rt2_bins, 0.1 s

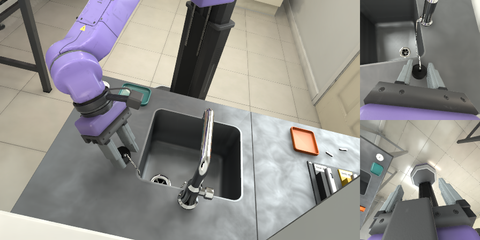R 424 4 1114, 0 0 -100, 0 -100 0, 94. L 568 485 862, -24 46 -85, 89 46 0, 38. Camera 727 750 1338, -50 -45 -74, -79 58 19

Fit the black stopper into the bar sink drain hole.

0 128 128 128 128 128 128 0 126 126 127 139 132 118 161
